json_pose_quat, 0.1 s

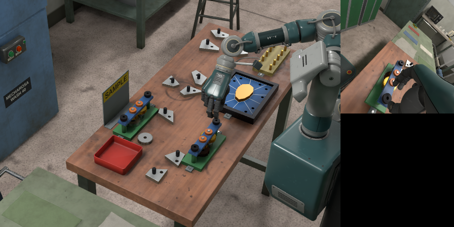R 434 -117 126, -1 1 -100, -20 98 1, 33, tips 15 23 125, 24 71 126, 6 71 125, -10 40 66, -22 39 59. Base. Camera -361 1112 1347, 48 -59 -65, -76 -65 3
{"arm": {"position": [0.434, -0.117, 0.126], "rotation": [0.005, 0.099, -0.995, -0.005], "gripper": 0.033, "thumb": [0.015, 0.023, 0.125], "index": [0.024, 0.071, 0.126], "middle": [0.006, 0.071, 0.125], "ring": [-0.010, 0.040, 0.066], "little": [-0.022, 0.039, 0.059]}, "base": [0.000, 0.000, 0.000]}

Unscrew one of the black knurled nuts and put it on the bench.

{"arm": {"position": [0.435, -0.118, 0.113], "thumb": [0.015, 0.022, 0.124], "index": [0.023, 0.071, 0.125], "ring": [-0.011, 0.040, 0.066], "little": [-0.021, 0.039, 0.059]}}
